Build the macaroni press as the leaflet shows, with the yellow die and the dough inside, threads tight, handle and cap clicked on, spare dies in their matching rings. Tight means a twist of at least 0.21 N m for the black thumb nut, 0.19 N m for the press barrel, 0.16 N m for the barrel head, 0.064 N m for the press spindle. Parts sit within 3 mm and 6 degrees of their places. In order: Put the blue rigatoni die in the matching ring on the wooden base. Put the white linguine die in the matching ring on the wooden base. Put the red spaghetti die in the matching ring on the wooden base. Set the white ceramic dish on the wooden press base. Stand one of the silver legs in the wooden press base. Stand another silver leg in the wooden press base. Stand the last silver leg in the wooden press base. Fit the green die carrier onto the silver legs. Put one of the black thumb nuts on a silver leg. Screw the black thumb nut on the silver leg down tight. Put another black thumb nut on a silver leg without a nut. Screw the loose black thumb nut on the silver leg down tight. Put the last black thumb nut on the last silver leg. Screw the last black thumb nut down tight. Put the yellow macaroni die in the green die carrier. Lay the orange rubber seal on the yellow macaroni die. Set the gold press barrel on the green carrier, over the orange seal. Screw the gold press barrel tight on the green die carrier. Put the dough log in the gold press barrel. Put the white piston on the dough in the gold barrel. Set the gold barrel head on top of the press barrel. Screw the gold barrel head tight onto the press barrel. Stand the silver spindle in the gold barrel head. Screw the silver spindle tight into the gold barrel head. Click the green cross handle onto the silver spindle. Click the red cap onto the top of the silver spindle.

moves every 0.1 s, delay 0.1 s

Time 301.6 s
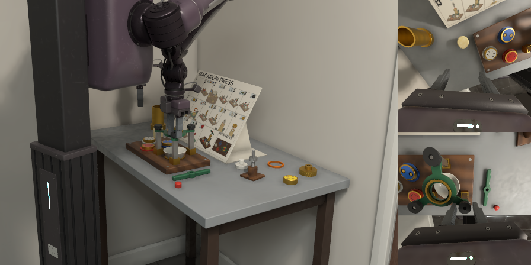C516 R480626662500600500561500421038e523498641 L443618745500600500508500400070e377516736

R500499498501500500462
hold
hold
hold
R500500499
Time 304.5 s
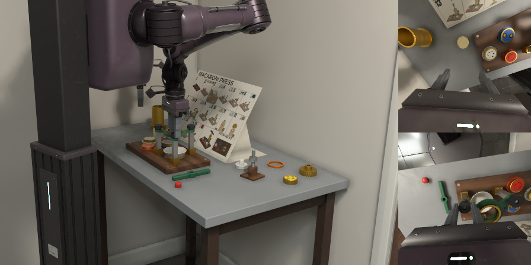C516 R480626662501600500460500591029e538523632 L443618745500600500508500400070e377516736

R500500499501551501500e504509496
R500500499501551501500
R499500499501550500500e501503499
R499500499501550500500e500498501
R500500499501551500500
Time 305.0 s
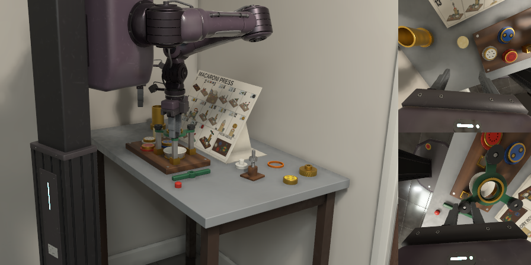C516 R480626662500600500552500586029e540528631 L443618745500600500508500400070e377516736

R500500499501551500500e501505498
R500500499501550500500e500496501
R500500499501547500510
R500500499500529500509
R500500499500510500500
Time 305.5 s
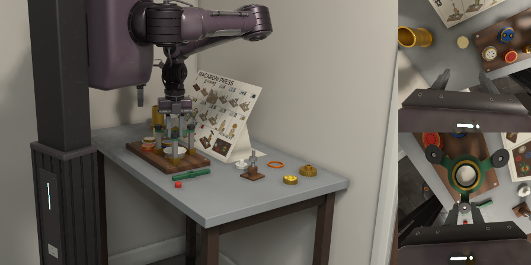C516 R480626662500600500600500509029e540528630 L443618745500600500508500400070e377516736

hold
R500500499
hold
R500500499501497500500e501496500
R500500499501479500500e499491503
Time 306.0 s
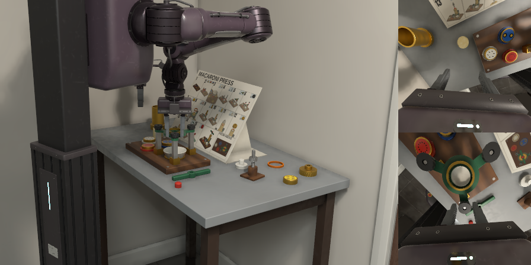C516 R480626662500600500600500500038e540529630 L443618745500600500508500400070e377516736

R500499499500460500500
R500499499500451500500
R500499498500449500500
R500499498500449499500e495488506
R500500498500450499500
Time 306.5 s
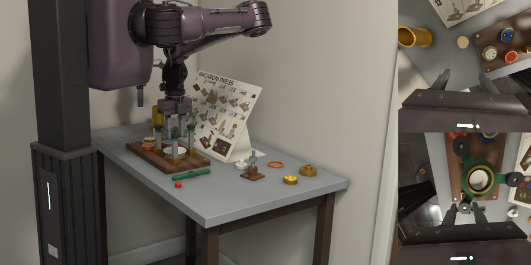C516 R480626662500600500577500564038e539524632 L443618745500600500508500400070e377516736

R500500499500450500500
R500499499500449500500e497487503
R500499499500449500500
R500500499500450500500
R500500499500450500500e493487505
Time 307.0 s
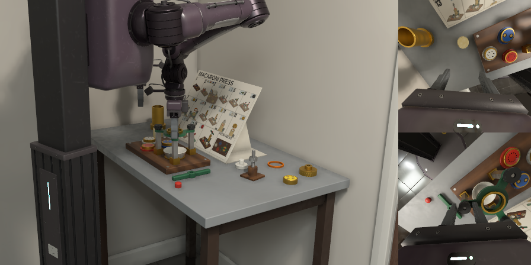C516 R480626662500600500491500600038e536518635 L443618745500600500508500400070e377516736

R500499499500450500500
R500499499500449500500
R500499498500449500500
R501499498500450500500e491486505
R500499499500450500500
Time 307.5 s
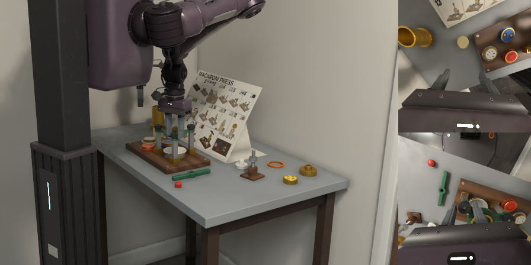C516 R480626662500600500413500550038e533511637 L443618745500600500508500400070e377516736

R500500499501449500500
R499500499500449500500e491487505
R500499498500450500500
R500499499500450500500e495493502
R500500499500450500500e498498501
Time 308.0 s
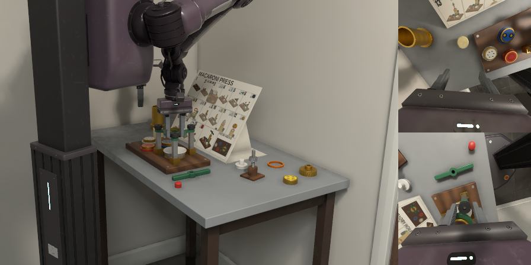C516 R480626662500600500409501458038e527503640 L443618745500600500508500400070e377516736

R500500499500450500500e498498501
R500499498500449500500e502501499
R500499498500449500500
R500500499500450500500e502500499
R500500499500450500500
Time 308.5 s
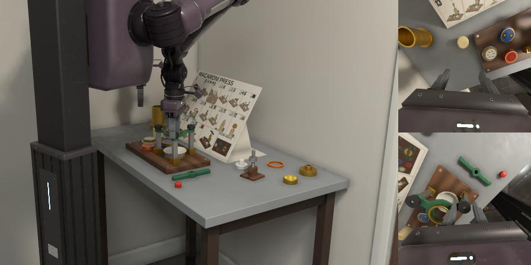C516 R480626662500600500483500402038e526502640 L443618745500600500508500400070e377516736

R500500499500450500500
R500499499500453499500
R500499499500470500500
hold
hold
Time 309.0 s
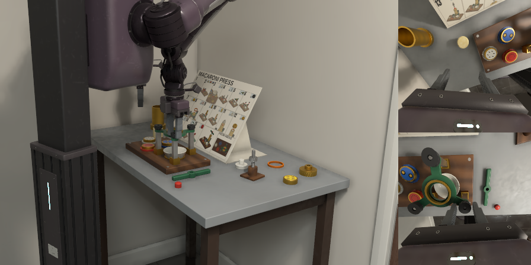C516 R480626662500600500561500420038e523499641 L443618745500600500508500400070e377516736

R501499499500500500462
hold
hold
R499500498
hold
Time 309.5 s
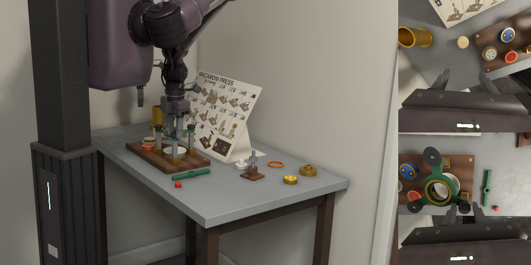C516 R480626662500600500562500421038e523498641 L443618745500600500508500400070e377516736

hold
hold
hold
R500500498500522500500
R500500498500544500500
R500500498500551500500
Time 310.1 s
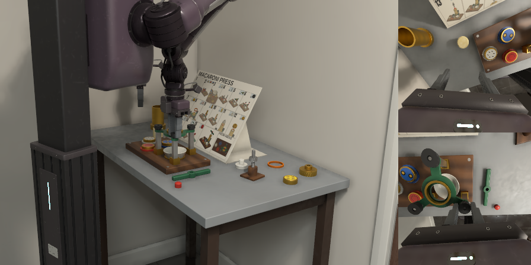C516 R480626662500600500551500414029e524500641 L443618745500600500508500400070e377516736

R500500499500551500500
R500500499500552500500
R500500499500552500500
R500500499501551500500
R500500499501551500500
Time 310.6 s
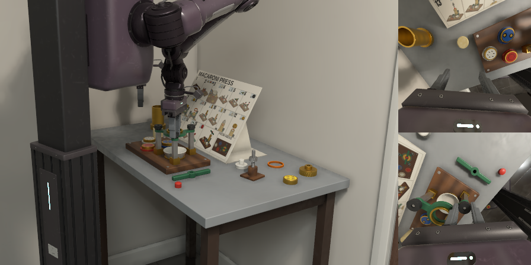C516 R480626662500600500457500410029e531508638 L443618745500600500508500400070e377516736

R500500499501552500500e508512495
R500500499501552500500
R500500499500551500500
R500500499501551500500
R500500499501552500500e505512496
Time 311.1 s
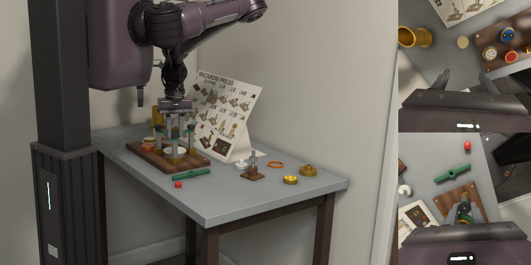C516 R480626662500600500401500484029e535515635 L443618745500600500508500400070e377516736

R500500499501552500500
R500500499501551500500
R500500499500551500500
R500500499500551501500e503512496
R500500499501551500500
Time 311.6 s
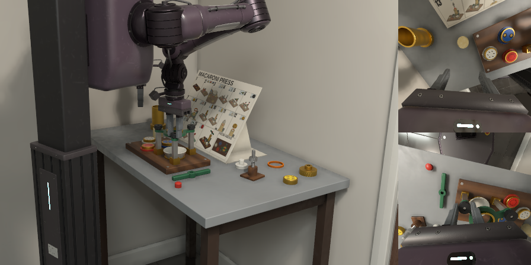C516 R480626662501600500432500573029e538522633 L443618745500600500508500400070e377516736

R500500499501552500500
R500500499501552500500e504511496
R500500499501551500500
R500500499501551500500e503506497
R500500499501551500500e501498500
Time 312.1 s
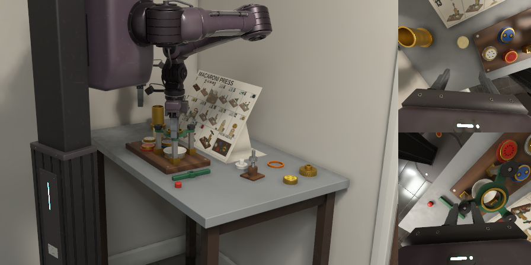C516 R480626662500600500522500597029e539528631 L443618745500600500508500400070e377516736

R500500499501552500500e502499499
R500500499501552500500e501501499
R500500498501548500500e499496501
R500500498500530500500
R500500499500511500500
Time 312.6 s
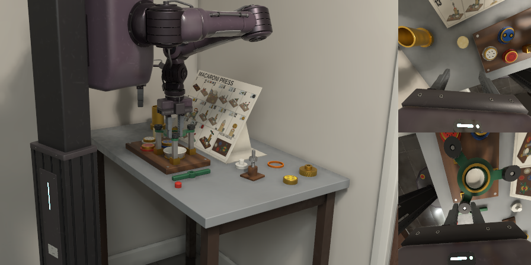C516 R480626662500600500592499539029e539528631 L443618745500600500508500400070e377516736

hold
hold
R500500499501513500500
R500500499501523500500
R500500499500517500500
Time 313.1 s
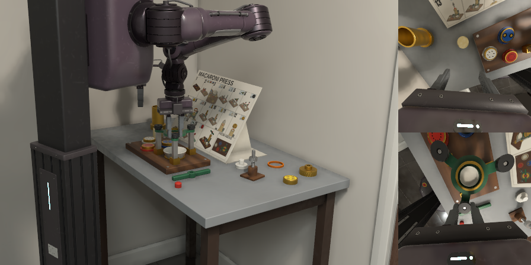C516 R480626662500600500597499523027e539528631 L443618745500600500508500400070e377516736

R500500499500507500500
hold
hold
R500500499500502500511
hold
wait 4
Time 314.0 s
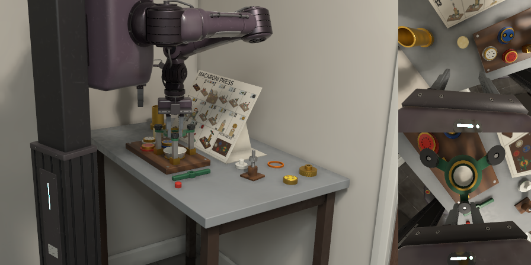C516 R480626662500600500600500509027e540529631 L443618745500600500508500400070e377516736

hold
hold
hold
hold
R501487498500501500528e502489498 Le503500500
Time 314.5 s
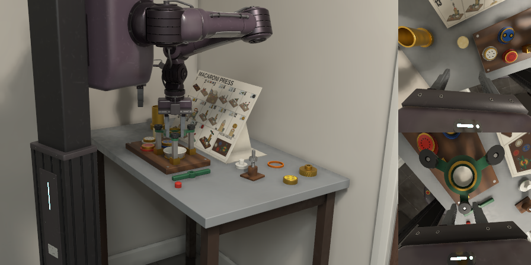C516 R480626662500600500600500508038e540529631 L443618745500600500508500400070e377516736

R504473497501502500500e502474495
R516467494501504500500e508465482
R529468490500507500500e516470466
R540477487500510501500e518483454
R546486486500512501500
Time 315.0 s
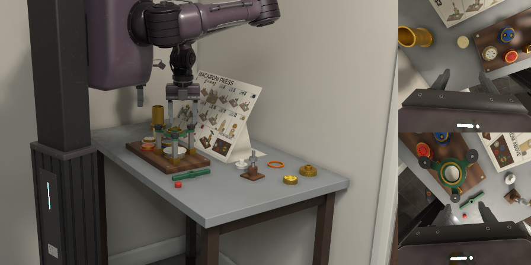C516 R489612660501600501600499499066e543517622 L443618745500600500508500400070e378515736

R547493486499513500500
R547498486499513500500
R546502486500514500500
R546504486500515499500e504503462
R546506486500515499500e501503468
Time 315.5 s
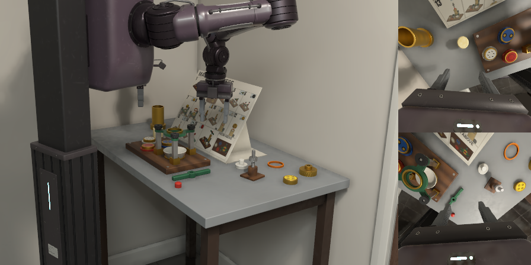C516 R515610653499600501596501474066e551516595 L443618745500600500508500400070e377516736

R545508487500515500500
R545510487500515500500
R545511487500516499500
R543513487500516499500
R543515488500515500500
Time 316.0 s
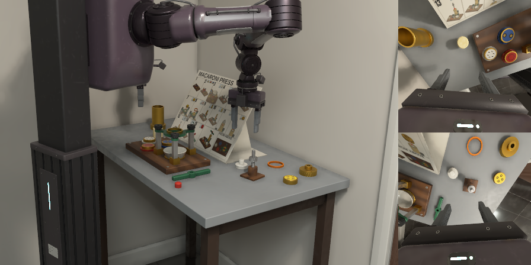C516 R540616646500600500585500447066e551520579 L443618745500600500508500400070e378515736

R542517488500514500500
R542519488500514499500
R541522488500513499500
R539526488500512499500
R536531490501511500500
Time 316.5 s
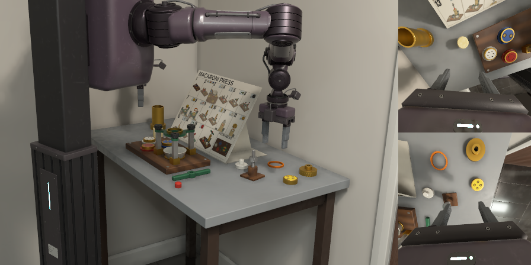C516 R564627640500600500568500427066e550524574 L443618745500600500508500400070e378515736

R531534491501510500500
R520532494500508499500e503512517
R509527497500505499500e502508516
R503518500e501506512
R500509500e501505508
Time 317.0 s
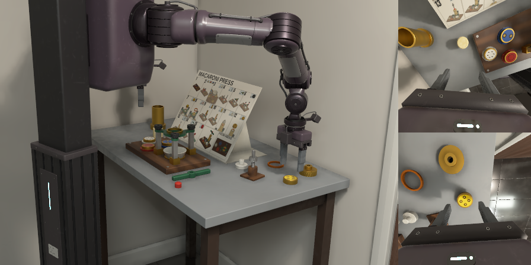C516 R576644637500600500556500417066e551530580 L443618745500600500508500400070e378515736

R498503500e500503504
hold
hold
hold
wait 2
R499499500
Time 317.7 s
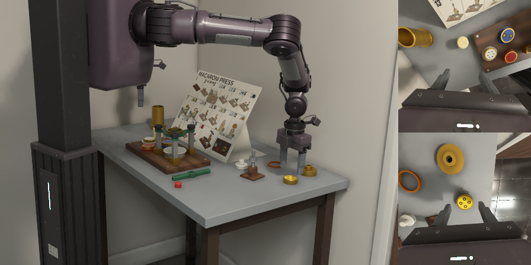C516 R576646637500600501557501418066e551532581 L443618745500600500508500400070e378515736

hold
R499499500
R499499500
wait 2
R498506498
R498513498
R498515498
R499512499
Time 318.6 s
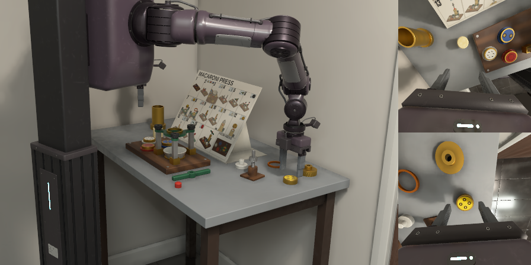C516 R576649637500600500557500418066e551533582 L443618745500600500508500400070e378515736

R499509499
R499505500
hold
hold
R499499499500501500460
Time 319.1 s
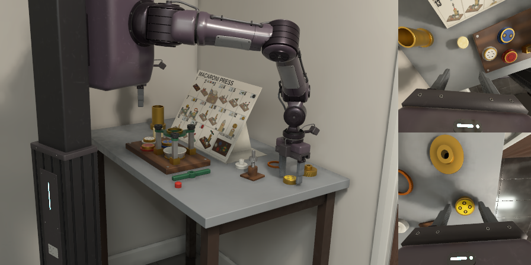C516 R576653637500600501557501418066e551535584 L443618745500600500508500400070e378515736

R499499499500501500460
R499499500500500500460
R499499500
hold
R499499499500500500460
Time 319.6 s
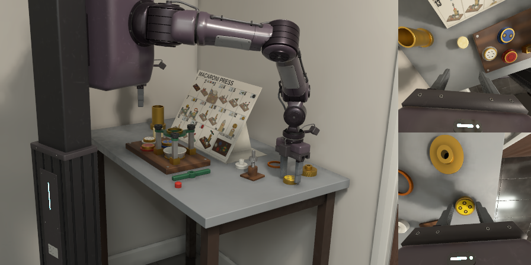C516 R576653637500600501556501417047e551535584 L443618745500600500508500400070e378515736

R499499499500500500490
R499499499500500500490
R499499499500500500490
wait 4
R499486500500499500500
R497471501500497500500
R492458504500495499500
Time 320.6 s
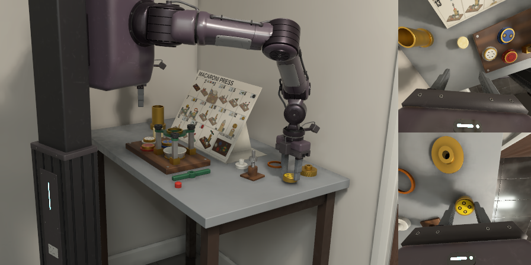C516 R576649637500600501557501418046e551534583 L443618745500600500508500400070e378515736

R485452505499492499500e500480489
R477453509500490500500e498479493
R471457513500488501500e499485498
R467463514499487500500e500488501
R465467516499487500500e501489505
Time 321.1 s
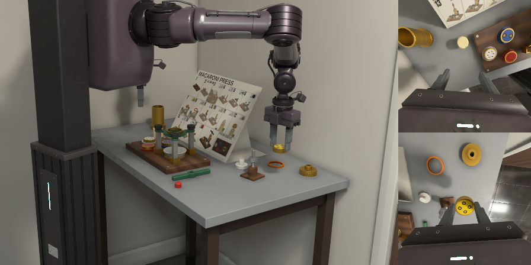C516 R565626642500600501571500429046e551525576 L443618745500600500508500400070e378515736

R462470517500486500500e501490510
R460473517500485501500e501489516
R459477518500485501500
R458479519500484500500
R457482519500484500500e500485529
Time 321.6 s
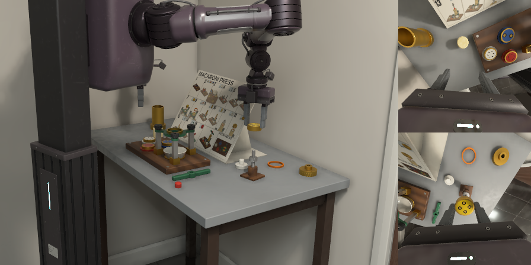C516 R544612651500600500587500451046e551519580 L443618745500600500508500400070e378515736

R457484519500484500500e498480533
R457486518500484500500e497484533
R455487518500484501500e495485535
R455489519500484501500e491481540
R456492520500485500500e489484542
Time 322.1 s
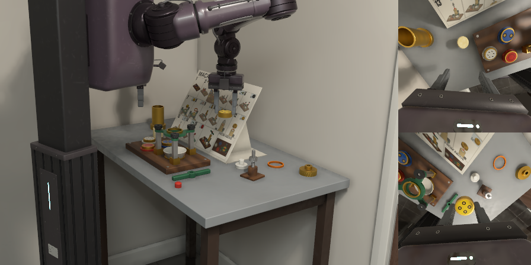C516 R520604662500600500598500480046e550510597 L443618745500600500508500400070e378515736

R455495520500486500500e488492542
R454498520500486500500e486497543
R454502519500487501500e482498544
R454506519501488501500
R456513519501488500500
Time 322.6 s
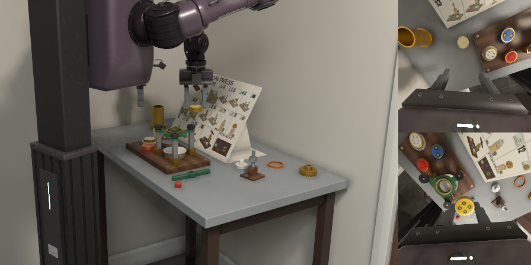C516 R495603673500600499600500507046e541505620 L443618745500600500508500400070e378515736

R460520517500490500500
R472525511500493500500
R486526505501495501500
R496519501
R500510499
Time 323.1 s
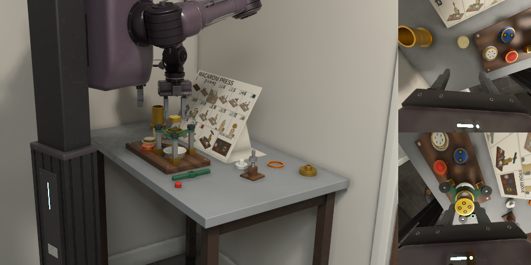C516 R479616680500600500598500521046e532512639 L443619745500600500508500400070e378515736

R501503498
R500500498
hold
hold
hold
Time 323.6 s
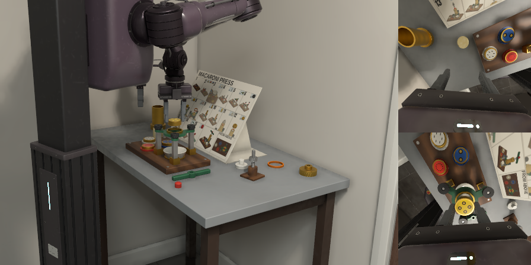C516 R479617680500600500598500521046e532514639 L443618745500600500508500400070e378515736

hold
R501499498
R501500498
R501500498
hold
hold
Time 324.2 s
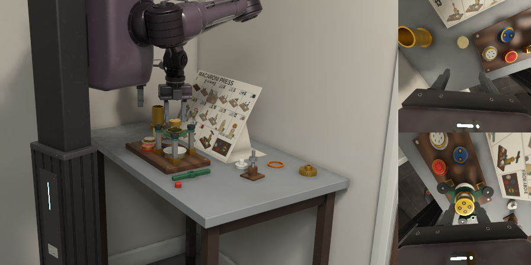C516 R480618679500600500598500521046e532514639 L443618745500600500508500400070e378515736

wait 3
R499505499500500499500e497500504
R499510499e495502506
R499510499e496506505
R500507498
R500505498
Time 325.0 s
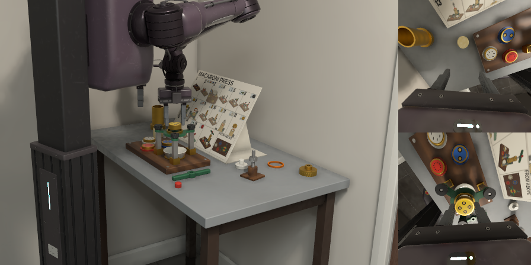C516 R479621680501600500598499521046e530516641 L443619745500600500508500400070e378515736

R500504499
R500504499
R500504498
R500503498
hold
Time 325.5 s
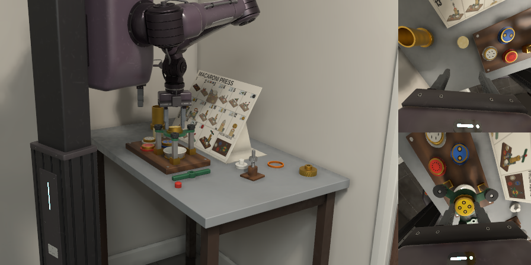C516 R479624680501600500598499521046e530517641 L443618745500600500508500400070e378515736

hold
hold
R500500499500500500513
hold
hold
hold
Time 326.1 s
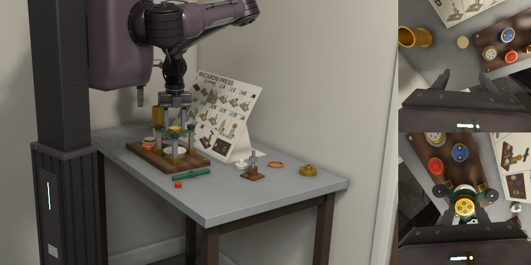C516 R479625680500600500598500521054e530518641 L443618745500600500508500400070e378515736

hold
R500499498
hold
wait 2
R501487499500500500462
R504474498500502500500
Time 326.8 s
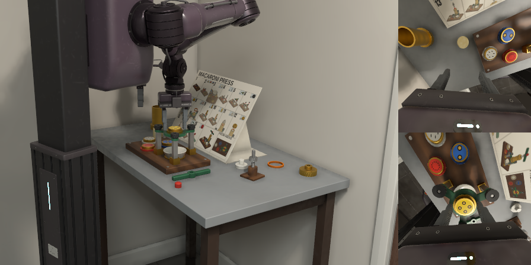C516 R480624679500600500598500521059e530518641 L443618745500600500508500400070e378515736

R516468497501505500500
R529468496500507500500
R540476495500510500500e517485471
R546487495500511500500e517490470
R548495495500512500500e516496471
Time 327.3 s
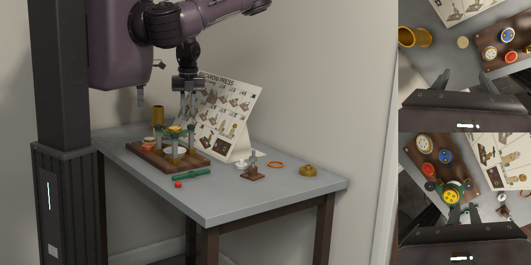C516 R493609678500600500600500509021e537509630 L443618745500600500508500400070e378515736

R548499494500513500500e514501473
R547502494500514500500e512503475
R546505494500514500500
R546508494500514500500
R546509495500515499500
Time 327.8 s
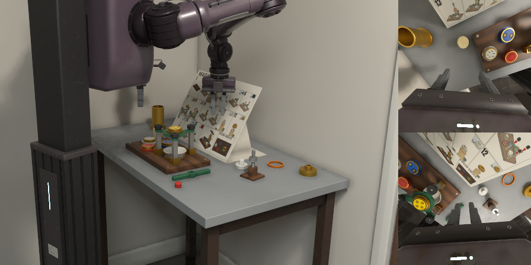C516 R520610676500600500599500483021e545509615 L443618745500600500508500400070e377515736

R545511495500515499500
R544512495500515500500e504508492
R544515494500515500500e503508495
R543516495500515499500
R542518495500514499500
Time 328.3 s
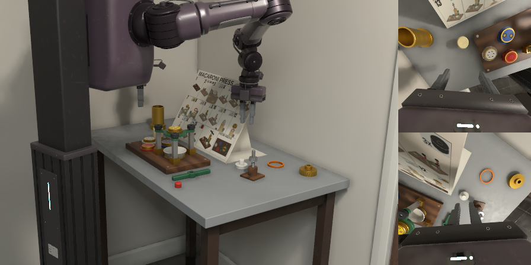C516 R545618674500600499590500456021e548514608 L443618745500600500508500400070e377515736

R541520495501513500500
R540524495501513500500
R539527496500512499500
R535532496500511499500
R529535496501509500500
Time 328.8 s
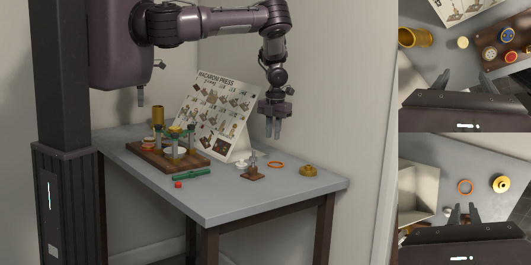C516 R567631672500600499576500435021e549523609 L443618745500600500508500400070e377515736

R519532497501507500500
R509526499500504499500
R502517499500502499500
R499509499
R499503499
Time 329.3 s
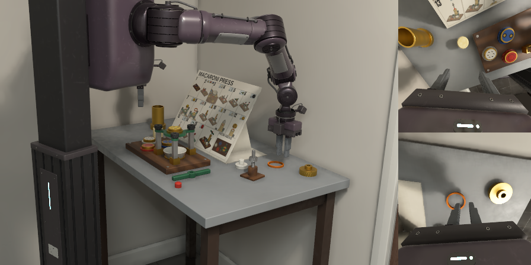C516 R575646671500600500570500428021e547534615 L443618745500600500508500400070e377515736

hold
hold
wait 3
R498499500
hold
hold
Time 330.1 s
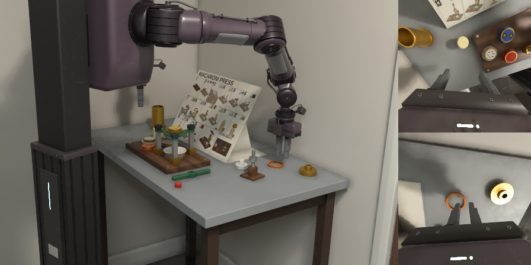C516 R574646672500600500570500428021e547534615 L443618745500600500508500400070e377515736

hold
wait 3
R499506497
R499514496
R499517497
R499515499
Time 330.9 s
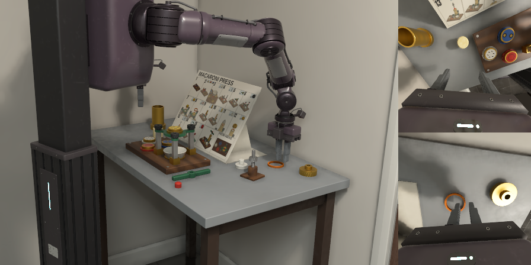C516 R574650671500600500570500428021e547536615 L443618745500600500508500400070e377515736

R500510499
R499506498
hold
hold
R500499499501500500497
